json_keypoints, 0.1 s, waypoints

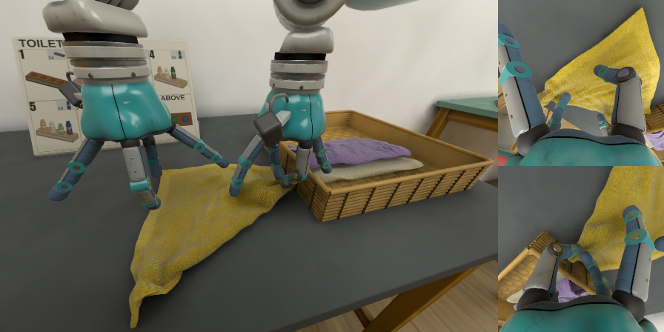R 387 3 51, -1 1 -100, 86 50 -1, 0, tips 0 -7 121, 75 0 122, 0 7 119, -83 0 119. L 329 174 64, -1 0 -100, 85 52 0, 53, tips 0 33 123, 97 0 108, 0 -33 123, -97 0 108. Base. Head 10 32. Camera 166 16 210, 83 15 -53, 17 -98 0
{"right": {"points": [388.8, 1.5, 171.0, 378.3, -2.5, 51.1, 395.8, 7.7, 51.0], "thumb": [0.0, -7.1, 120.9], "index": [75.3, 0.0, 121.6], "middle": [0.0, 6.6, 119.3], "ring": [-82.6, 0.0, 119.1]}, "left": {"points": [329.3, 173.7, 184.0, 359.9, 193.0, 63.9, 297.3, 154.8, 64.2], "thumb": [0.0, 33.5, 123.3], "index": [96.6, 0.0, 108.2], "middle": [0.0, -33.3, 123.5], "ring": [-96.5, 0.0, 108.3]}, "base": [0.0, 0.0, 0.000], "head": [0.175, 0.560]}

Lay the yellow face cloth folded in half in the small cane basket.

{"right": {"points": [389.6, 1.0, 171.1, 379.1, -2.3, 51.2, 396.3, 8.0, 51.1], "thumb": [0.0, 18.5, 98.6], "index": [75.2, 0.0, 121.6], "middle": [0.0, -26.3, 87.5], "ring": [-83.9, 0.0, 118.4]}, "left": {"points": [332.9, 166.2, 160.2, 363.7, 185.4, 40.0, 300.7, 147.6, 40.3], "index": [96.2, 0.0, 108.6], "middle": [0.0, -33.4, 123.4], "ring": [-96.7, 0.0, 108.6]}, "base": [-1.0, 0.0, 0.000], "head": [0.166, 0.558]}
